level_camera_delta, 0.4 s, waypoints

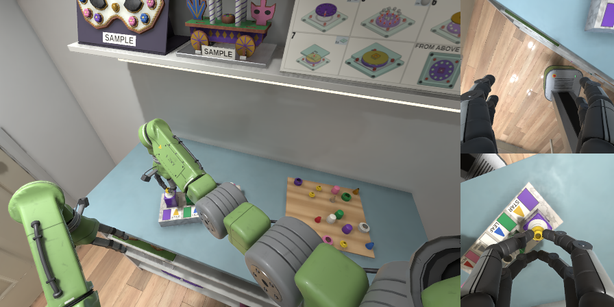R -225 630 453, -2 100 -2, -83 -1 56, 11, tips 19 -11 146, 18 15 146, -18 6 144, -18 -6 144. L -389 610 217, 0 100 0, 99 0 17, 126, tips 18 74 147, 18 -74 147, -18 -74 147, -18 74 147. Base. Head -10 45. Camera 776, 0 71 71, 100 0 0

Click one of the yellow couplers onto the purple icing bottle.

R499496499500500500489t500508497i500486495m500494497r500506497 L501500499500500500500 B500500500
